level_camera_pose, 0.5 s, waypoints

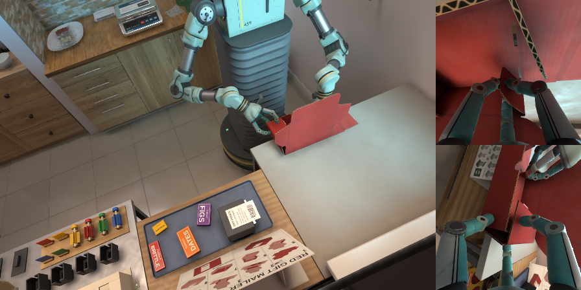R 107 955 740, 75 56 -35, 8 -61 -79, 53, tips 0 -37 146, 26 15 145, -34 16 146. L 329 983 728, -1 94 -33, 77 22 60, 0, tips 0 4 143, 4 -9 146, -6 -7 146. Base. Camera 1802, -13 82 56, 99 16 0
R527739435575556465508439421053t500500500i500500500m500500500 L582746432499594467577522560000t500500500i500500500m500500500 B500500500

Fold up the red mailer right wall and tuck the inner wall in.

R527740432555583499559460430076t500489500i516509501m495508500 L583750433499595469577520560033t500479486i472523471m529521472
